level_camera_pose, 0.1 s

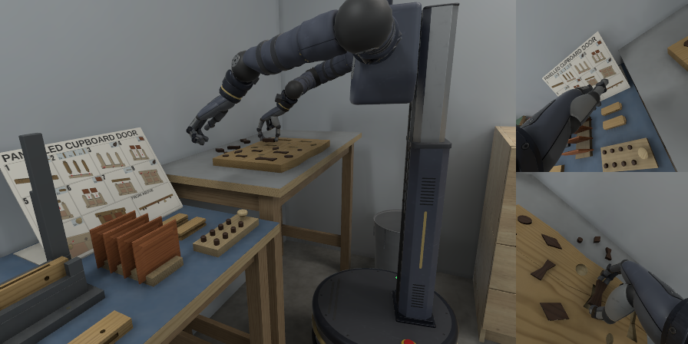R 36 232 1350, -3 100 1, -87 -3 50, 50, tips 15 15 124, 24 80 126, 7 79 125, -10 42 56, -22 42 51. L -121 160 864, 0 100 0, 95 0 -30, 0, tips 64 -96 80, 23 -81 105, 5 -84 111, -13 -78 106, -32 -69 91. Base. Camera 1133, -1 27 96, 100 5 0
R509558587497600501413497550050t500500500i500500500m500500500r500500500l500500500 L470540466500600500595500470000t500500500i500500500m500500500r500500500l500500500 B500500500

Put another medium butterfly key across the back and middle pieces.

R510559587498600501413498550035t501510499i500495499m500495499r499499501 Lt499500500l500499501
